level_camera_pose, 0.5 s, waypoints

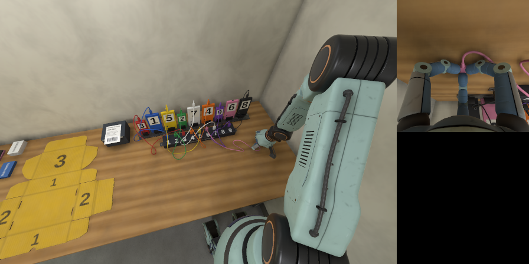R 330 727 438, -5 95 30, -94 -15 32, 8, tips 0 -14 132, 11 7 132, -8 5 128. Base. Camera 1509, 0 82 58, 100 0 0
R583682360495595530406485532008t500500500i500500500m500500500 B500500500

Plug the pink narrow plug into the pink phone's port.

R582676360494594532406484530000t500503499i496497498m501500501
